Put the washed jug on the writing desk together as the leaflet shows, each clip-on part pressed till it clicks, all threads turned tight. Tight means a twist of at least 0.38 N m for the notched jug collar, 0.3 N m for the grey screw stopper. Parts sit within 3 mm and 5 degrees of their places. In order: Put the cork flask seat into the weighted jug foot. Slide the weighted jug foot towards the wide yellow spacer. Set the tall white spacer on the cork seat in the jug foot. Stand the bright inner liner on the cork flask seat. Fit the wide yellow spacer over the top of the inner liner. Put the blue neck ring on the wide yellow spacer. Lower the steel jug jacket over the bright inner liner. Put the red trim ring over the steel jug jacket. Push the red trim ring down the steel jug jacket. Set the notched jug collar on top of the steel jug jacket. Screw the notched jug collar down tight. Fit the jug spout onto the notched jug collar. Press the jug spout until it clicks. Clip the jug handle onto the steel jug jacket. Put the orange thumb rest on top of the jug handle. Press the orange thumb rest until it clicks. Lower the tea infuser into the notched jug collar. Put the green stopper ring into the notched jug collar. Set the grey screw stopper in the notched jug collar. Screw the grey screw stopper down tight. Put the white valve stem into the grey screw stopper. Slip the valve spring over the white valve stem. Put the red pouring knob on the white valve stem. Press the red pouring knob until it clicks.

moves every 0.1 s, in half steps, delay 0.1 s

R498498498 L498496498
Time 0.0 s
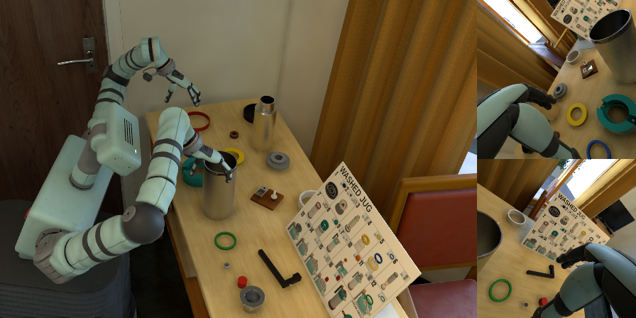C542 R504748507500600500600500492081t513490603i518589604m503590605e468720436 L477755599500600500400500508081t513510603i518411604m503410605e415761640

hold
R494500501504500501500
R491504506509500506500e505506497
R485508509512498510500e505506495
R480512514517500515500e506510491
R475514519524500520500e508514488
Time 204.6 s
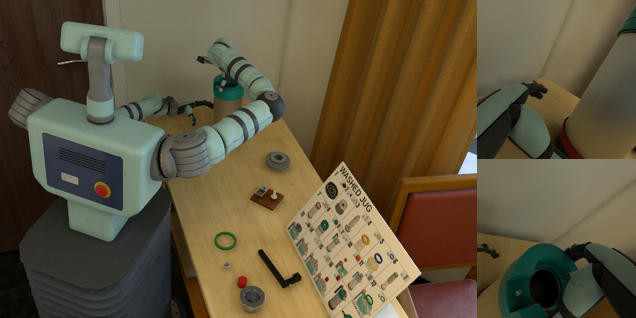C542 R516759636499600499555502583081t513478597i518600598m503599600e542719553 L496803645584531456454500411081t513531589i518390590m504389591e402775590

R498506500501600496500
R498506500501600496500
R498506500501594496500t502508504i499484506m500490502
R498506500501558496500
R498504500501520496500t503510504i499482506m500489502
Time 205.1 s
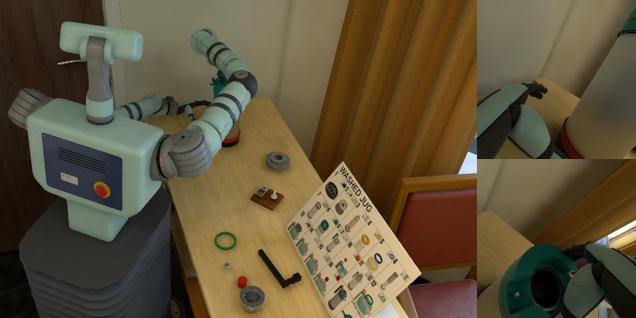C542 R516759637499600500600501505081t511478597i518600598m503599601e521712566 L496803646584531456454500411081t513531589i518390590m504389591e402775590

hold
hold
R500502498t501507504i499488505m501492502
R500498500t500502501i500496502m500497501
R500496500499490494500t500499500i500501500m500501500
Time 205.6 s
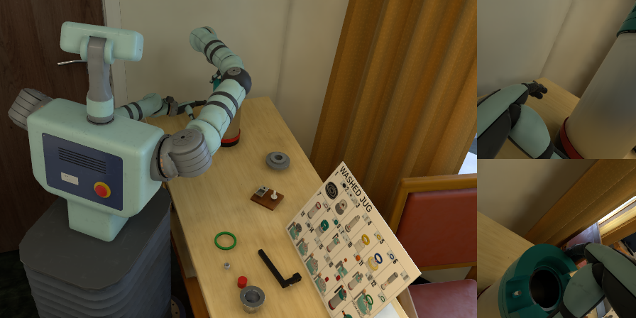C542 R516759637499600500600501496081t513478597i518599598m503598601e519712567 L496803646584531456454500411081t513531589i518390590m504389591e402775590

R500492498499474494500t498499499i500501499m500501499
R499494496497446496500t497498498i500501499m500502498
R499496496498422498500t499497498i500501499m500502498
R499494494500412500500t501494495i500505496m501507494
R497496495500410500500t502496497i501504496
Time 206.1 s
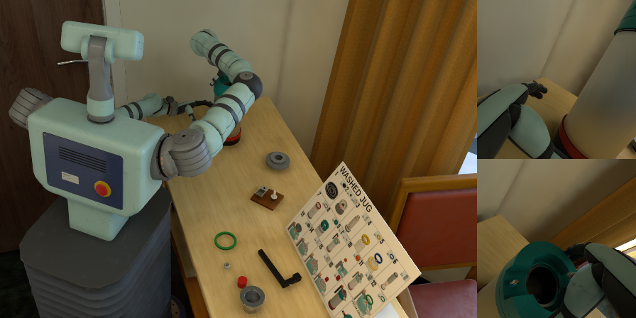C542 R516758637501600499591499542081t511475595i517604595m502602598e533715560 L496803646584531456454500411081t513531589i518390590m504389591e401775590

R495498497500410500500
R496498499498410500500
R497498496498408500500t500501500m501499500
R497498496498408500500i501497502
R497498496498408500500m501498501
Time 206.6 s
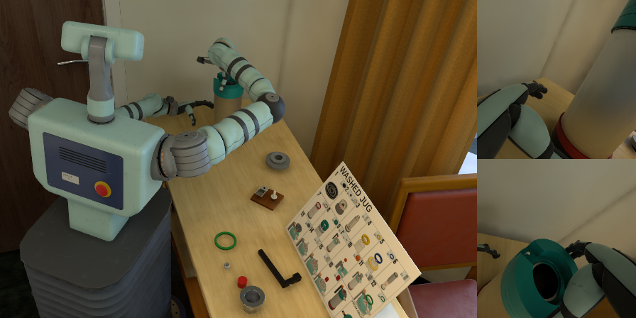C542 R516758637501600499535500594081t513472592i518609591m503608593e544722550 L496803646584531456454500411081t513531589i518390590m504389591e401775590

R497498496498416500500i501496503m500499501
R499498496500448500500i501495503
Ri501495503
R497500496500496500500i501495503
Ri501496503
